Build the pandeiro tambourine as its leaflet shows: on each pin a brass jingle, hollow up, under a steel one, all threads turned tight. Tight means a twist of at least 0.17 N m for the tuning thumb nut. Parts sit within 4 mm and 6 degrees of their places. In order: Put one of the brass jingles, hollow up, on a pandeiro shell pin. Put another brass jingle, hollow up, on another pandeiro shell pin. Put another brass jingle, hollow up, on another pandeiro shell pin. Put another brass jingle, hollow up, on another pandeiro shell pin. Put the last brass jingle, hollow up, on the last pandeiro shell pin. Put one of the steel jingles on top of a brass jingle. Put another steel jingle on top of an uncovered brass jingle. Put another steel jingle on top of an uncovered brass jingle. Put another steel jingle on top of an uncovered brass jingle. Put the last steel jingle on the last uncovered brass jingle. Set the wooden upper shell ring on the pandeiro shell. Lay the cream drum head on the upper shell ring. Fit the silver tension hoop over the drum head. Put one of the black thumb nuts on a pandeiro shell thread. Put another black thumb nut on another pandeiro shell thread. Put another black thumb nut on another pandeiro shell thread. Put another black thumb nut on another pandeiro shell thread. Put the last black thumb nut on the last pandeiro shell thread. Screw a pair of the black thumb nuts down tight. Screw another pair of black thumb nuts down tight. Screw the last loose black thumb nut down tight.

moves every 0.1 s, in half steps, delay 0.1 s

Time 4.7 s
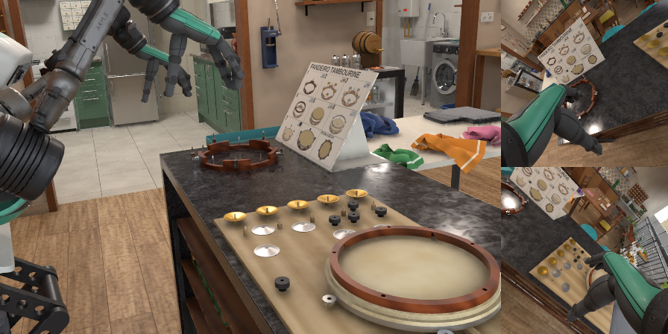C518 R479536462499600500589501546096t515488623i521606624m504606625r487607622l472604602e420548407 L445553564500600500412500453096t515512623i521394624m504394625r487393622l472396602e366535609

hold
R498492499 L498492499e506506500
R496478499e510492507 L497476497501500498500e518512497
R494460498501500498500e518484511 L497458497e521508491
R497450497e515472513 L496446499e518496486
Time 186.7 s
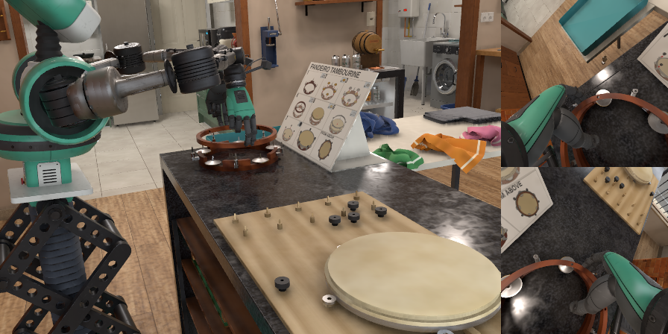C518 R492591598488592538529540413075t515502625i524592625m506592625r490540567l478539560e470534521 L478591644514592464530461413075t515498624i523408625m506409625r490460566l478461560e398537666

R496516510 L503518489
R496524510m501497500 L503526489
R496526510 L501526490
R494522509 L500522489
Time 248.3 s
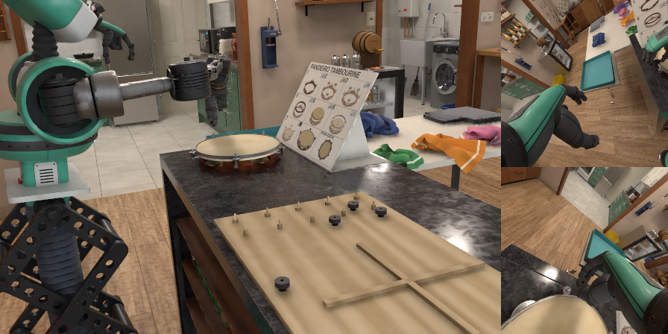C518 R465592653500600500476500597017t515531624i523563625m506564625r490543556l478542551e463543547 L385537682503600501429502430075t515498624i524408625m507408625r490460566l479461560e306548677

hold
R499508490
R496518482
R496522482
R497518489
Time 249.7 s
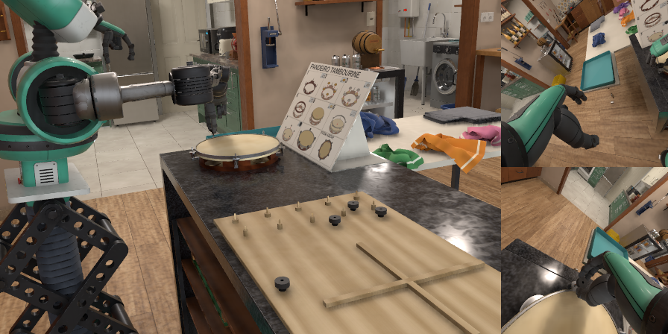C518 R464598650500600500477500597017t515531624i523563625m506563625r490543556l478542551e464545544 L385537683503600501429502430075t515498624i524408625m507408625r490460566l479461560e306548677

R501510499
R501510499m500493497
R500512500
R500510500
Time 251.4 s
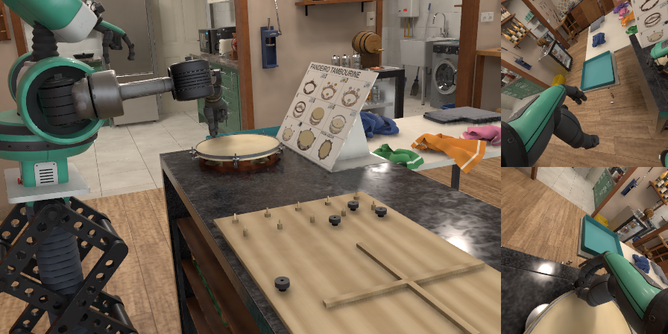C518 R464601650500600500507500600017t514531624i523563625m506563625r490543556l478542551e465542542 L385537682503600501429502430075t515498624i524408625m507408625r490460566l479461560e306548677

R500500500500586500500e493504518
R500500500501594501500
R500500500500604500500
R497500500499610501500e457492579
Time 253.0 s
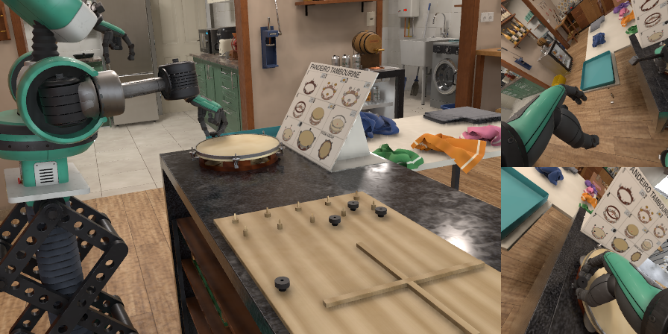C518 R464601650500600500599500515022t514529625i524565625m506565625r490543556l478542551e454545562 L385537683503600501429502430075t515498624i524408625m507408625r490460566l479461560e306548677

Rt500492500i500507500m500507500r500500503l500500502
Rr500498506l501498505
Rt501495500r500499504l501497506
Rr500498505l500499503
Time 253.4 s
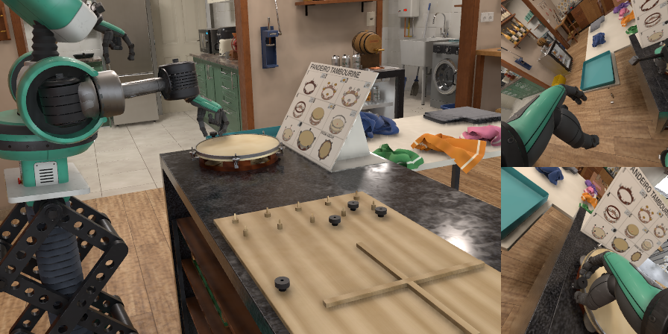C518 R464601650500600500599500515035t514521625i524572625m506572625r490542560l478541554e454545562 L385537683503600501429502430075t515498624i524408625m507408625r490460566l479461560e306548677

Rr500499504l500500502
Rr500498503l500500502
Rr500500502
Rr500500502e501512499
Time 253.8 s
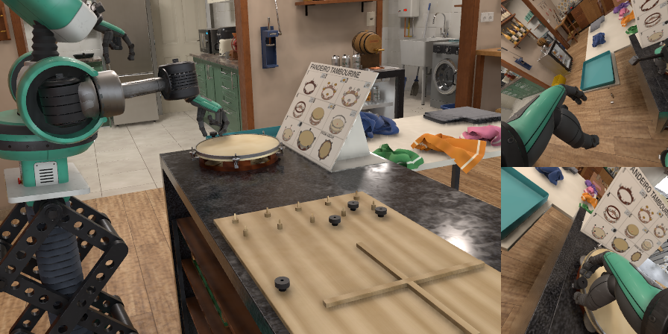C518 R464601650500600500599500515037t515521625i524572625m506572625r490540564l478540558e454545562 L385537683503600501429502430075t515498624i524408625m507408625r490460566l479461560e306548677

R500486497l501500501
R501466496
R507454487
R516460473l500499501
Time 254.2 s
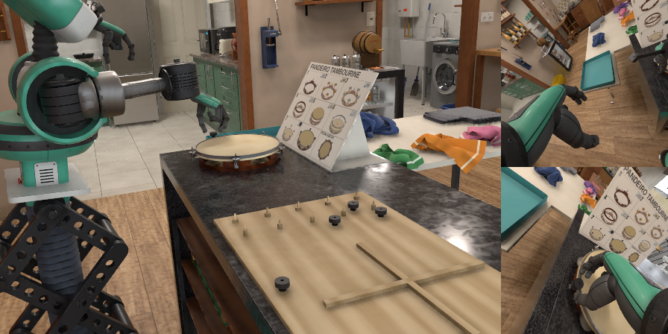C518 R464597650500600500599500515037t515521625i524572625m506572625r490540566l479540559e454545562 L385537683502600501429502430075t515498624i524408625m507408625r490460566l479461560e306548677

R533474451500502500500
R548486427500504500500
R561494408500506500500e545494410
R567498397e543494398
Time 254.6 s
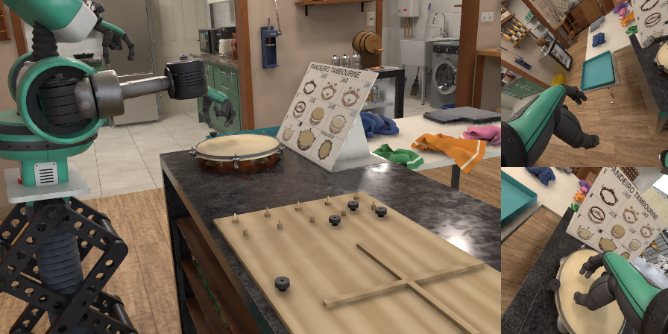C518 R472592637500600500599499513037t515521625i524572625m506572625r490540566l478539560e461542552 L385537683503600500429502430075t515498624i524408625m507408625r490460566l479461560e306548677

R568498393499504501500e534498398
R568500393497506500500e526500395
R568500393e517502395
R568500393499504501500e509502395
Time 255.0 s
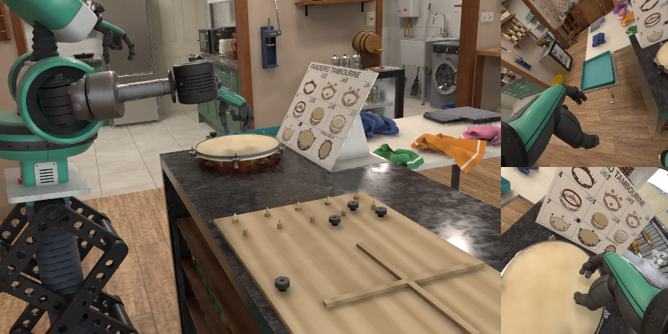C518 R487592614501600500600499509037t515521625i524572625m506572625r490540566l478539560e468542529 L385537682503600500429502430075t515498624i524408625m507408625r490460566l479461560e306548677

R571498393500506500500e500502398
R571498393e492502398
R568500393500504500500e486506407
R567498394499506501500e480502412
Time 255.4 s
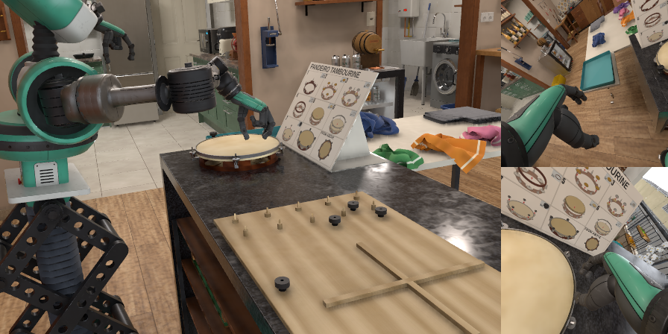C518 R502592591500600500600499506037t515521625i524572625m506572625r490540566l478539560e469542506 L385537682503600500429502430075t515498624i524408625m507408625r490460566l479461560e306548677

R568502393e476504419
R568498393500504500500e472502424
R568500393500506500500
R568500393499506499500
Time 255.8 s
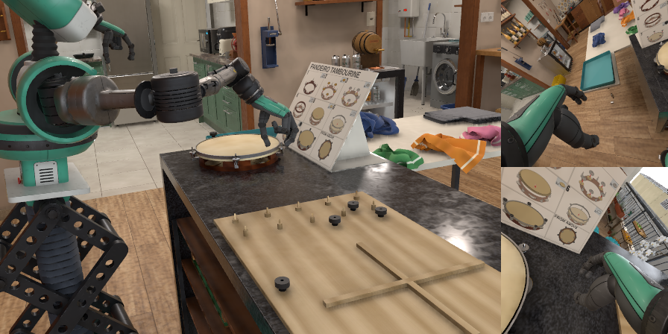C518 R516592568500600500600500503037t515521625i524572625m506572625r490540566l478539560e463543488 L385537683503600501429502430075t515498624i524408625m507408625r490460566l479461560e306548677

R568500393499504499500
R568500393500504500500
R568498393500506500500
R567498391
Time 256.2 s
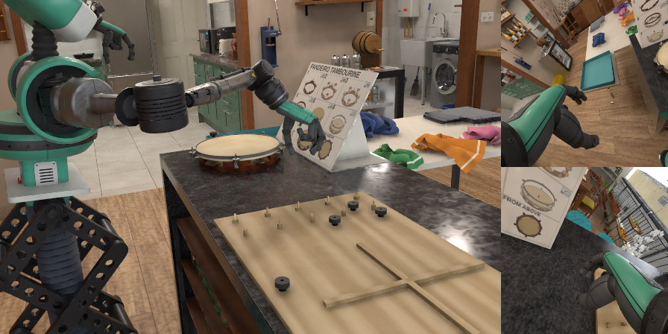C518 R531592545499600500600501499037t515521625i524572625m506572625r490540566l478539560e457545476 L385537682503600500429502430075t515498624i524408625m507408625r490460566l479461560e306548677

R565500393501504499500e484496476
R568500393501506499500
R568498393
R568498395499504499500
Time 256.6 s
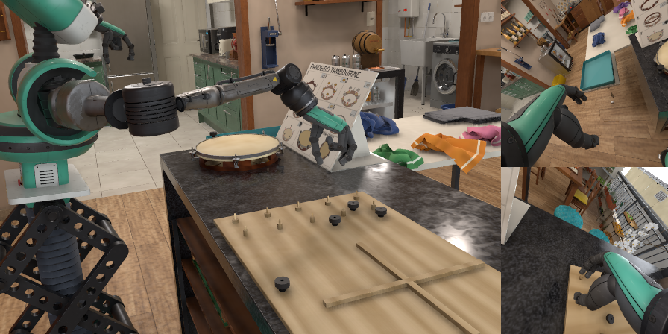C518 R546592521499600500600501496037t515521625i524572625m506572625r490540566l478539560e454545471 L385537682502600501428502430075t515498624i524408625m507408625r490460566l479461560e307548677

R562506401499506499500
R555512411
R547522425499504499500
R540530438499504499500
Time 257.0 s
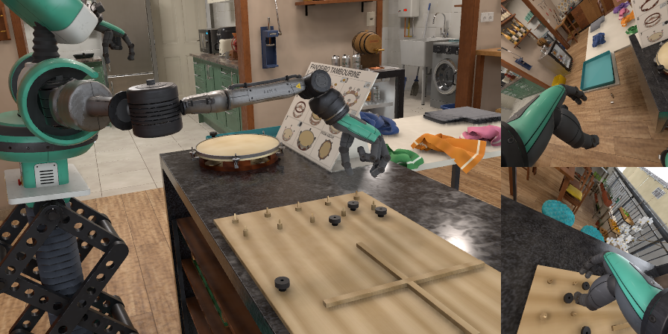C518 R559594501499600500600501493037t515521625i524572625m506572625r490540566l478539560e455546473 L385537682503600501429502430075t515498624i524408625m507408625r490460566l479461560e307548677

R531534455
R523534466501502499500e513504518
R514524480
R506508492499502499500
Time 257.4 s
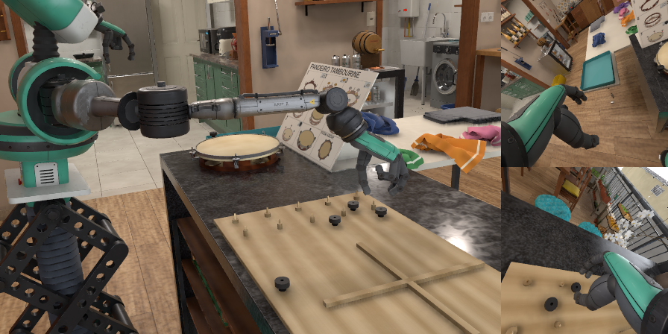C518 R566600491500600500600500491037t515521625i524572625m506572625r490540566l478539560e458548477 L385537683503600501429502430075t515498624i524408625m507408625r490460566l479461560e306548677

hold
hold
hold
R500500500
hold
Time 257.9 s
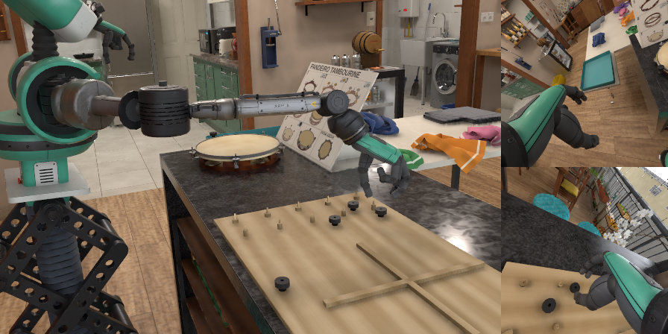C518 R566601491500600500600500490037t515521625i524572625m506572625r490540566l478539560e458548478 L385537682503600501429502430075t515498624i524408625m507408625r490460566l479461560e306548677

hold
R499520496
R496540493
R497544494
R500536497
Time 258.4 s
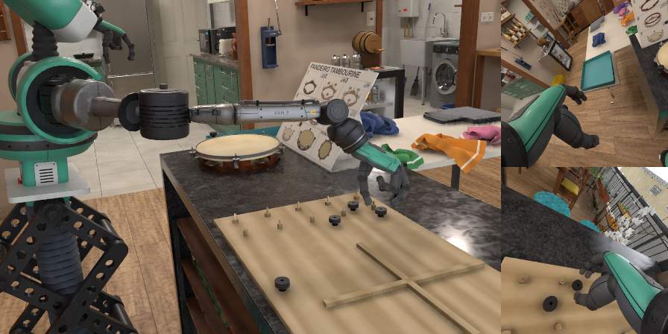C518 R565607490500600499600500490037t515521625i524572625m506572625r490540566l478539560e458549478 L385537683503600501429502430075t515498624i524408625m507408625r490460566l479461560e306548677

R500520500
R500506500501500499500
hold
R499498499
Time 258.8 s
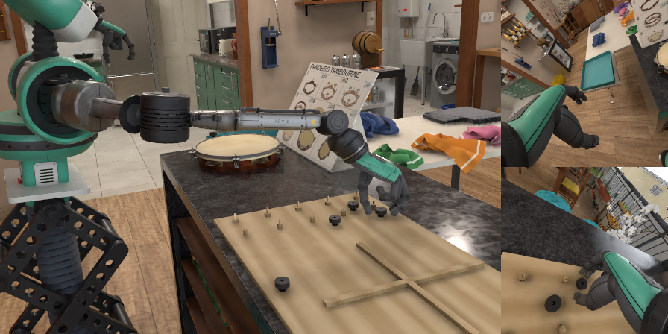C518 R565610490500600500600500490037t515521625i524572625m506572625r490540566l478539560e458551478 L385537683503600501429502430075t515498624i524408625m507408625r490460566l479461560e306548677

Rt500504500i500497500m500497500
Rt500509500i500492500m500492500
R500498500t500507500i500493500m500494500
Rt500506499i500498499m500497499r500500499l500500499
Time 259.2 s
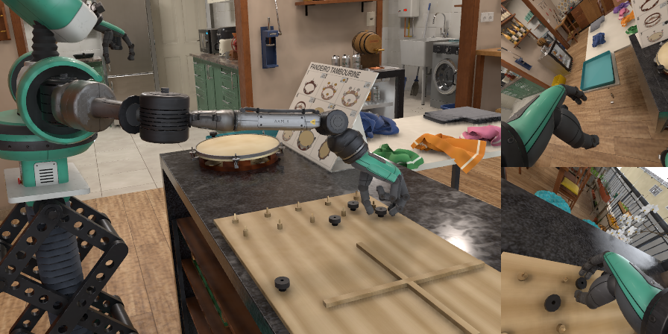C518 R565610489500600500600500490026t515526625i524567625m506567625r490540566l478539560e458551478 L385537682503600501429502430075t515498624i524408625m507408625r490460566l479461560e306548677

Rt500501500i500498500m500498500r500499500l501500500
Rt500504500i500496500m500495500r500499500
Ri500497500m500496500
Rt500501500i499500500m500500499r500501500
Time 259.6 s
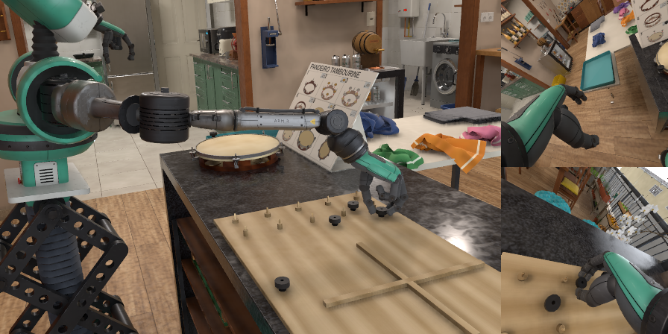C518 R565610489500600500600500490020t515529625i524564625m506564625r490540566l479539559e458551478 L385537682503600501429502430075t515498624i524408625m507408625r490460566l479461560e306548677

Rt500505498i499499499m500499499r500501499l500500499
R500496500t501510497i499497499m500497499r500500497l500500498
R499476501t501512497i500495499m500495499r500500497l501500497
R499454504500498500500t501510497m500495498r500500497
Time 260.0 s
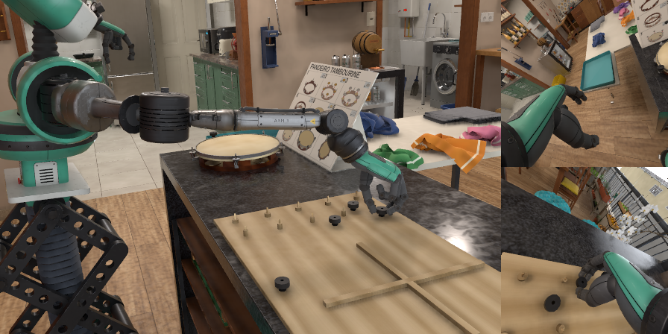C518 R565609489500600500600500490018t515531624i523564625m506564625r490540564l479539558e458551478 L385537682502600501429502430075t515498624i524408625m507408625r490460566l479461560e306548677

R494434514500490500500i499494499m500494498r500500497l501500497
R489424528500482500500t500508498r500500497
R482432549500478500500t500506499i499496499m499496499r500500497l500500498
R474450571500476500500r500500497l500500498
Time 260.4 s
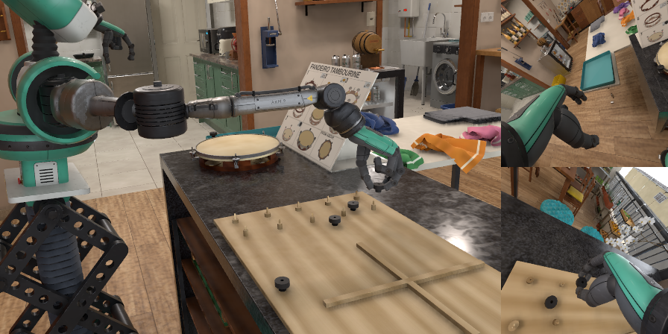C518 R564595494501600500600499499018t515531624i523563625m507563625r490540561l480539555e457547475 L385537682502600501429502430075t515498624i524408625m507408625r490460566l479461560e306548677

R467472598500472500500t501509498l500501498e496488493
R460488616499470501500t501510497i500496499m500496498r500501498l500501498
R456496623500472503500t501511497m500495498
R457498624501472501500r499501499l500501499
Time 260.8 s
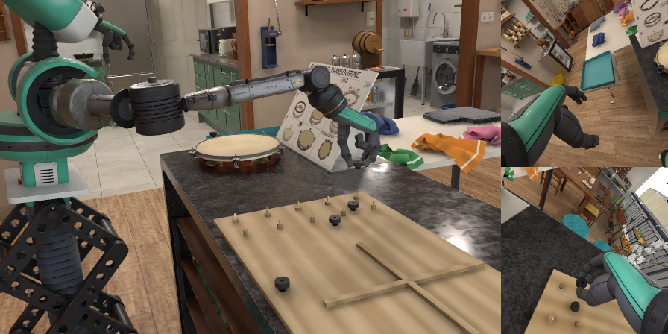C518 R556590516501600499598500520018t515531624i524563625m506563625r491540558l479540552e456545474 L385537682502600501429502430075t515498624i524408625m507408625r490460566l479461560e306548677

R457500624501470501500i499495498r499501499
R457500624500470500500t500508498i499496499l500501499e518496527
R456500623500472500500t500507498i499497499m500496499r500501499l500501499e521494533
R456498626501472501500r500502499e521496538
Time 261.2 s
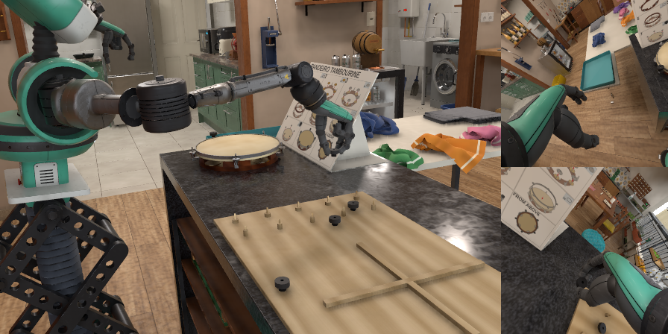C518 R547590542500600499592500540018t515531624i524563625m506563625r490541557l478541551e458545478 L385537682502600501428502430075t515498624i524408625m507408625r490460566l479461560e306548677

R456498626501470501500e523498545
R456500623500470500500e524500552
R456500623501472499500e523500554
R456498623501472499500e524498564
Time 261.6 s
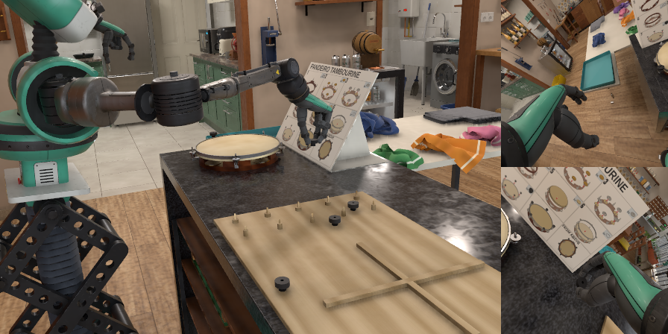C518 R537590569500600500581500559018t515530624i523563625m506564625r490543556l478542551e463545488 L385537682503600501429502430075t515498624i524408625m507408625r490460566l479461560e306548677

R456500623500472500500e521500569
R457498624501472501500e518500578
R456502623501472501500e515502583
R456498623500472500500e510502589
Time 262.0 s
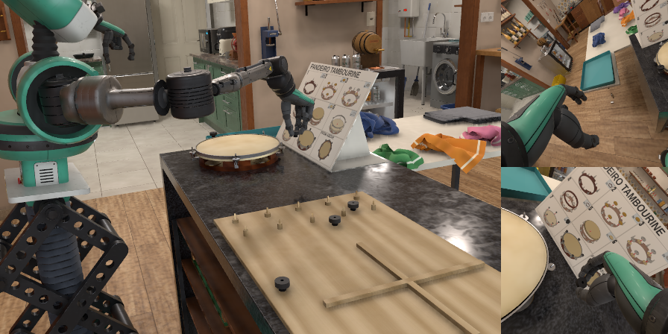C518 R528590596500600500566500575018t515530624i523563625m506564625r490543556l478542551e468545503 L385537683503600501429502430075t515498624i524408625m507408625r490460566l479461560e306548677

R456500623500470500500e504504595
R455500624501470499500e497504599
R456500623501472499500t500509498i500496499m500495498e487506603
R456498620501472499500t500510497i500495499e479506615
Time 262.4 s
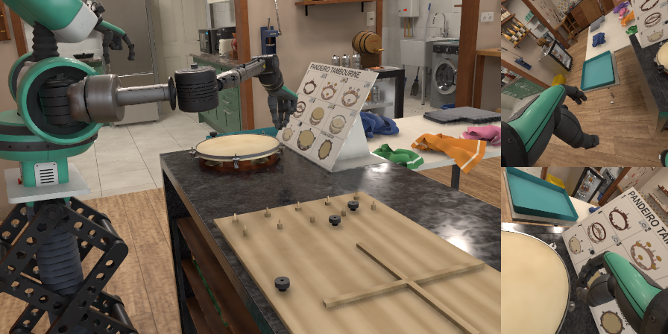C518 R518590623500600499548501588018t515530624i523563625m506564625r490543556l478542551e469545524 L385537683502600501429502430075t515498624i524408625m507408625r490460566l479461560e306548677

R457506613501474499500t500511497e469508613
R463510602501476499500e457506610
R473512578500482500500t501510497
R482510552500488500500
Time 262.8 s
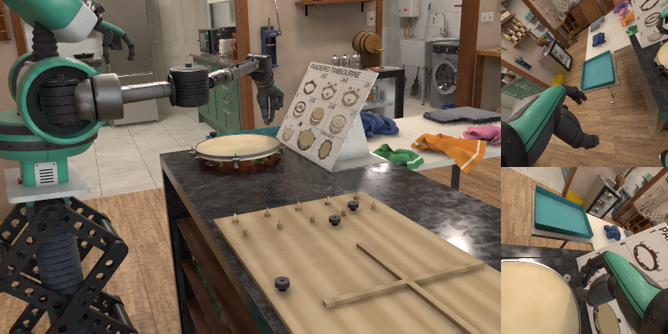C518 R510592647500600500531501595017t514531624i524563625m506564625r490543556l478542551e462546549 L385537683502600501429502430075t515498624i524408625m507408625r490460566l479461560e306548677

R493506524
hold
R501498499t501508498i499496499
R500500500501500499500t501506498i499497499m500496498
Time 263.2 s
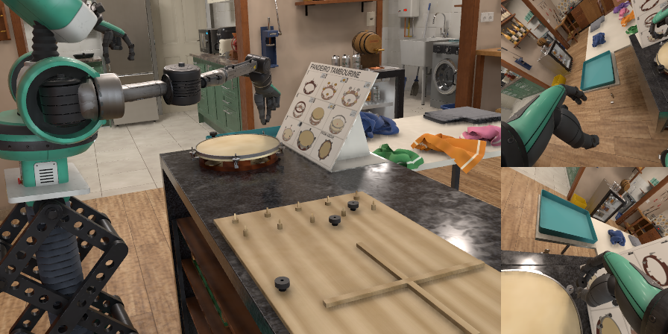C518 R508593651500600499527501596017t515531624i524563625m506564625r490543556l478542551e456547559 L385537683503600501429502430075t515498624i524408625m507408625r490460566l479461560e306548677

R500500500
hold
Rt501508498
hold
hold
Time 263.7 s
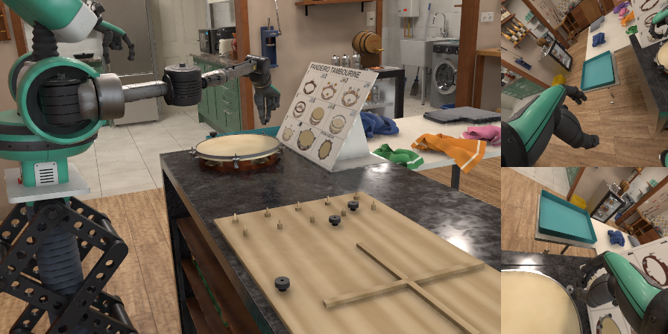C518 R508593651500600500527500596018t515530624i524563625m506563625r490543556l478542551e457547558 L385537683503600501429502430075t515498624i524408625m507408625r490460566l479461560e306548677

hold
hold
R499508496
R494516492
R494518492
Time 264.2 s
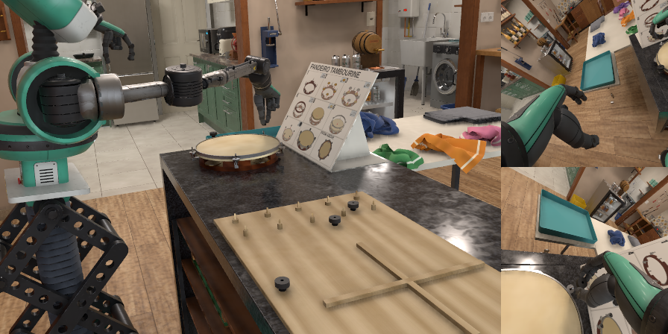C518 R508594651500600500527500596018t515530624i524563625m506563625r490543556l478542551e457547558 L385537683503600500429502430075t515498624i524408625m507408625r490460566l479461560e306548677

R497514494
R499508499
hold
hold
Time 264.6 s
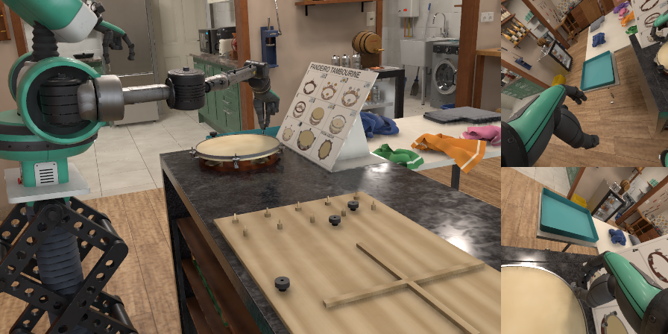C518 R507597650500600500527500596018t515530624i524563625m506563625r490543556l478542551e459549555 L385537682503600501429502430075t515498624i524408625m507408625r490460566l479461560e306548677

hold
R499500499
R499504499
R500508500
R500510500
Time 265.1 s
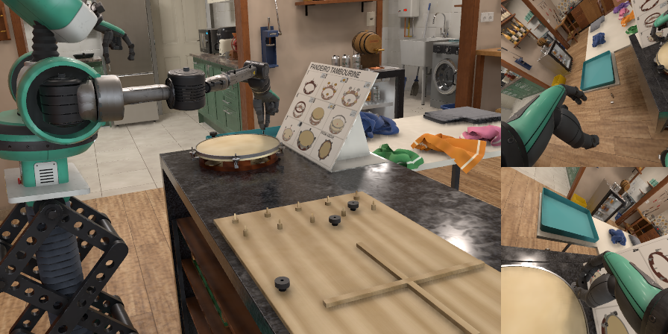C518 R507597650500600500527500596018t515530624i524563625m506563625r490543556l478542551e459549554 L385537682503600501429502430075t515498624i524408625m507408625r490460566l479461560e306548677

R500510500
R500510500
R500510500
R500510500
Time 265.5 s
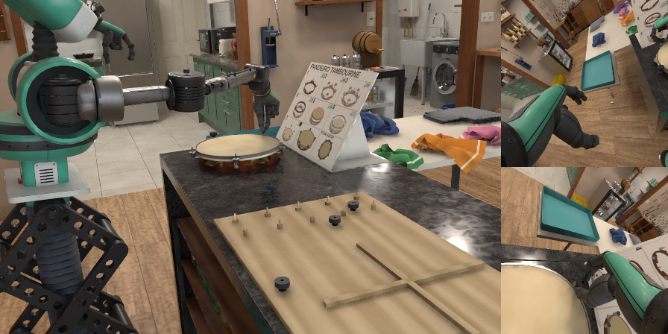C518 R507599650500600500527500596018t515530624i524563625m506563625r490543556l478542551e459551555 L385537683503600501429502430075t515498624i524408625m507408625r490460566l479461560e306548677

R500510500
hold
hold
R500500500t500508498
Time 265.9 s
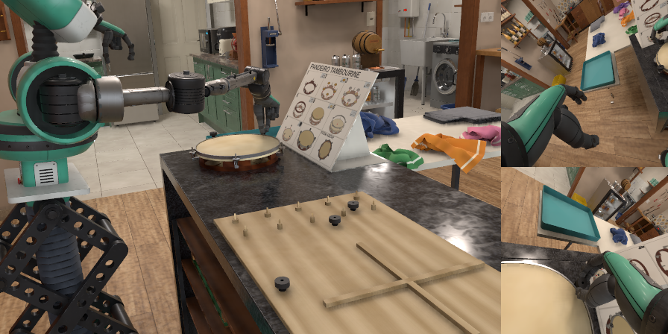C518 R507601650500600500527500596018t515530624i524563625m506563624r490543556l478542551e459551555 L385537682503600501429502430075t515498624i524408625m507408625r490460566l479461560e306548677

hold
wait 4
R500500500500534500500
R500498500500566500500
R500498500500582500500
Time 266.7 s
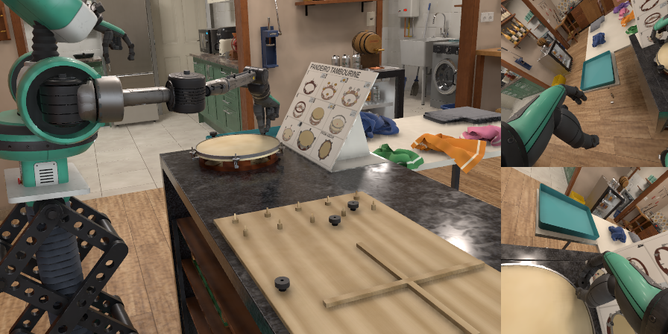C518 R507601650500600500536500593018t515530624i524562625m506563624r490543556l478542551e460551553 L385537683503600501429502430075t515498624i524408625m507408625r490460566l479461560e306548677

R500500500500588500500t501509498
R499500501500592500500t501511498i500496499m500496499
R499500501499592501500m500495499
R499500499499566501500t502511497
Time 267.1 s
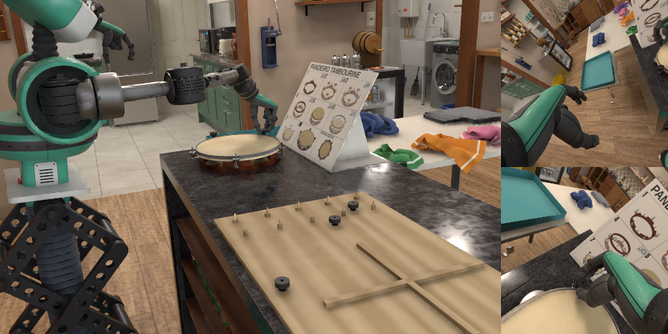C518 R507601650500600500584500554018t514530624i524562625m506563625r490543556l478542551e458546556 L385537682503600501429502430075t515498624i524408625m507408625r490460566l479461560e306548677

R499500499500528500500i499497499
R499500499500506500500t503510497
Rt503507498i499498499m499496498
Rt502506499m499496499
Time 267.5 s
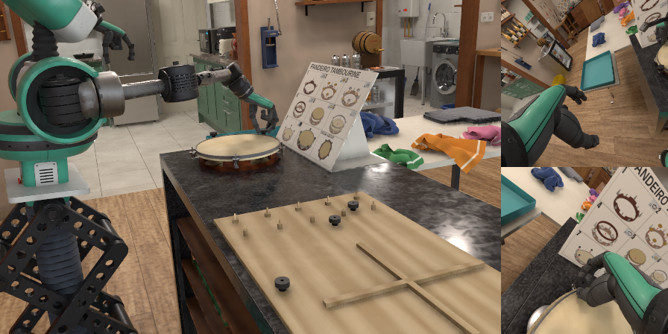C518 R507601650500600500596500527017t514531624i524562625m507564625r490543556l478542551e454546562 L385537683502600501429502430075t515498624i524408625m507408625r490460566l479461560e306548677

Rt500503500i500499500m500498500
R500500500t499500500i500499500m501500500e500510503
Rt499499500i500501500m501501500
Rt499499500i500501500m500502500
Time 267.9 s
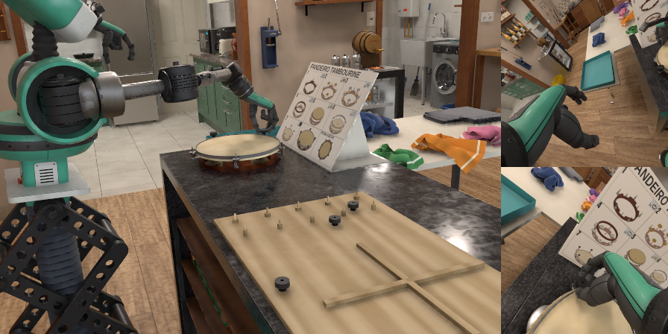C518 R507601650500600500596500527019t515530625i524563625m506564626r490543556l478542551e454547563 L385537683503600501429502430075t515498624i524408625m507408625r490460566l479461560e306548677

Rt500498500i500502500m500503500
Rt500496500i500504500m500504500
Rt500492500i500508500m500507500r500499502l500500503
Rr500498506l500499503
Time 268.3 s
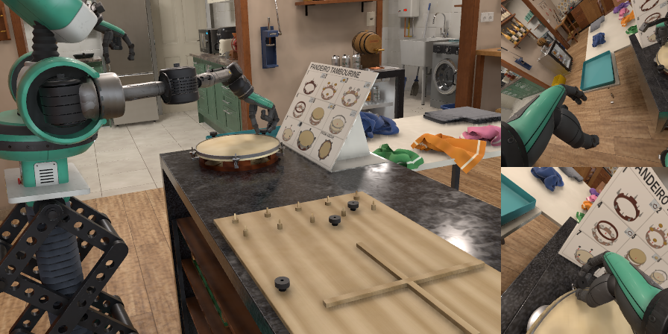C518 R507601650500600500596500527024t514527625i524566625m507567625r490543556l478542551e453548563 L385537683503600501429502430075t515498624i524408625m507408625r490460566l479461560e306548677

Rt501496500r500499504l501498506
Rl500499504
Rr500500502l500500503
Rl500500502
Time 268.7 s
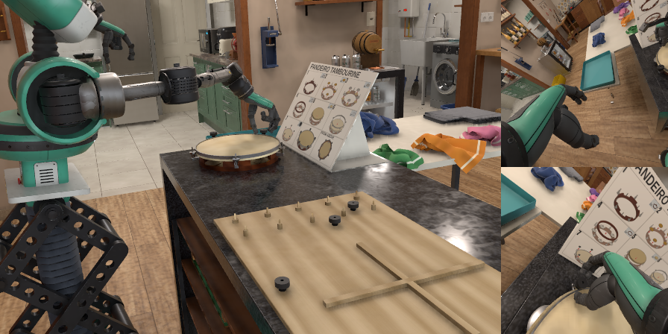C518 R507601650500600500596500527037t515521625i524572625m507573626r490541561l478540556e453548563 L385537682503600501429502430075t515498624i524408625m507408625r490460566l479461560e306548677

Rr500500502
Rr500500502
R500484497r500500502l501500501
R500462494r500500502
R503456480500502500500
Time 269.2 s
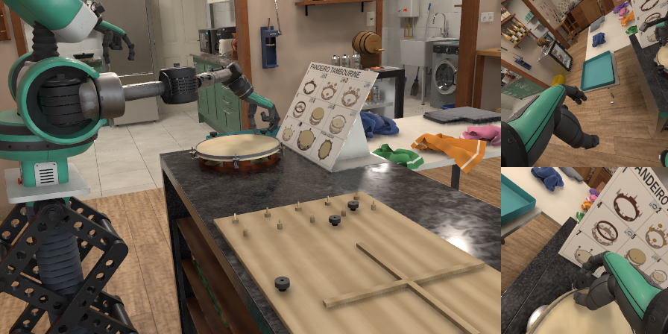C518 R507600650500600500596500527037t515521625i524572625m507573626r490541564l478540558e454547562 L385537683502600501429502430075t515498624i524408625m507408625r490460566l479461560e306548677

R507464462r500499501l500499501
R516476431500504500500r500499501
R523486401500506500500
R526494381499506501500
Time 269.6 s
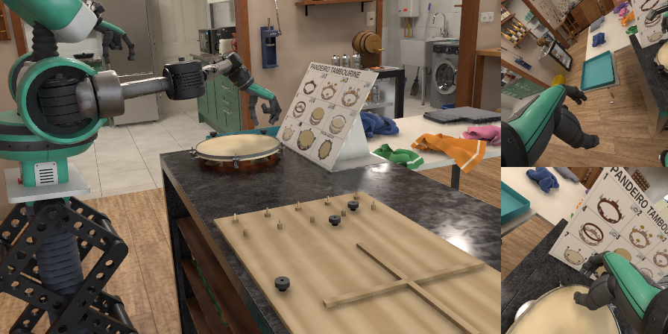C518 R509592642501600500597499525037t515521625i524572625m507573626r490540566l479539560e460543552 L385537683503600500429502430075t515498624i524408625m507408625r490460566l479461560e306548677

R526498373499506501500
R526500370499506501500
R526500367500506503500e514498376
R527500369500506503500e503496381
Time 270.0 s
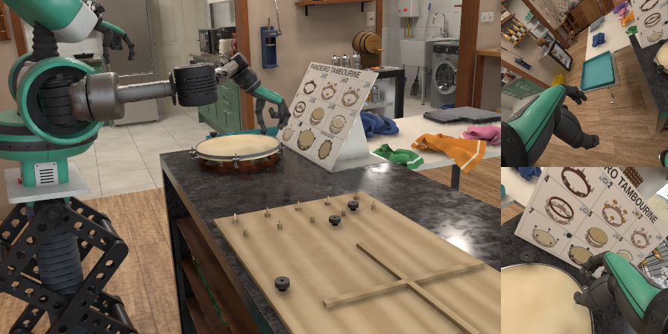C518 R514592615501600500598499521037t515521625i524572625m507573626r490540566l479539560e469543526 L385537682503600500428502430075t515498624i524408625m507408625r490460566l479461560e306548677

R526500370499506501500e493500388
R526500370499506501500e485506391
R527502369499506501500e476504394
R527500369499506501500e469502401
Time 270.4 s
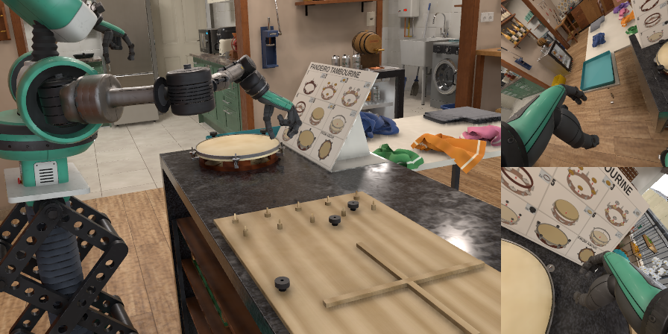C518 R519592587500600500599499516037t515521625i524572625m507573626r490540566l479539560e468543501 L385537682503600500429502430075t515498624i524408625m507408625r490460566l479461560e306548677

R526498370499506501500e461500404
R526500370499506501500
R526500370500506500500
R524500371500508500500
